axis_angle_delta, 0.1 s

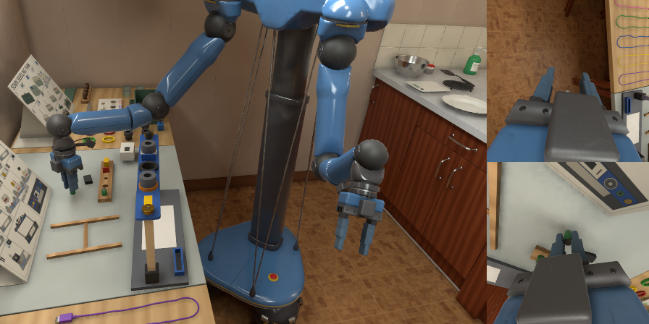R 613 -442 50, 0 0 -100, -3 -100 0, 17. L 541 465 213, 56 14 -81, 47 -87 18, 51. Base. Camera 1248 516 813, -76 -38 -52, -49 87 8

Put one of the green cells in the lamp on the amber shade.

right position: 0.3 0.6 2.5; rotation: 0.92 0.40 0.00 0.5; gripper: 0.0
left position: 0.0 0.0 0.0
base: 0.0 0.0 0.0
